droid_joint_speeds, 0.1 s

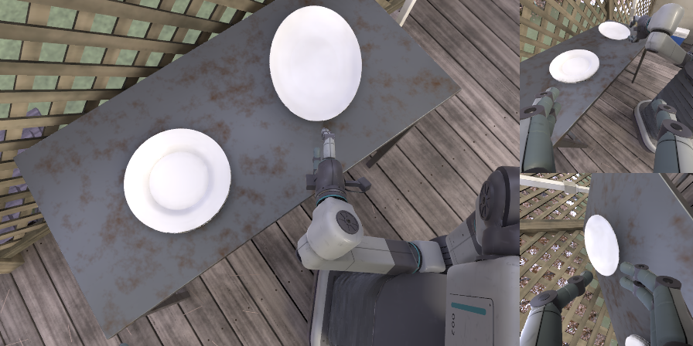R joints -3 -8 -16 134 -78 -102 -117, 365 -393 136, 13 -87 -47, -7 47 -88, 38, tips 0 -28 145, 12 27 146, -12 27 146. L joints 61 31 -28 87 -81 93 -152, 582 85 245, -12 -80 -58, -98 17 -4, 126, tips 0 75 145, 12 -74 147, -12 -74 147. Torso joints 168. Camera 442 -108 855, 7 -26 -96, -98 -18 -3

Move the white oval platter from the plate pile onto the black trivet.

done
